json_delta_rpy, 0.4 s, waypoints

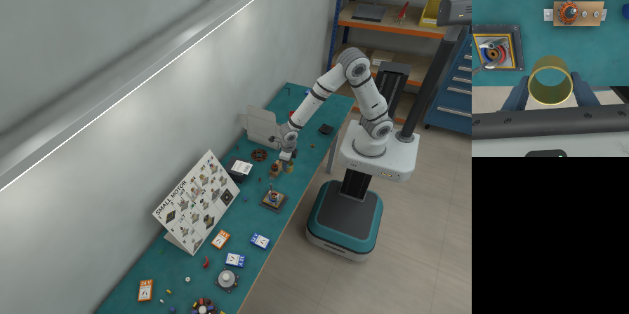R 337 -336 163, 0 0 -100, -100 -1 0, 59. Base. Camera 1222 -24 1273, -55 -38 -74, -47 88 -11

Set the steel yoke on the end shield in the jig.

{"arm": {"position": {"x": 132.1, "y": -19.0, "z": -18.6}, "rotation": {"roll": 0.0, "pitch": -0.3, "yaw": 0.0}, "grip": 0.42}}
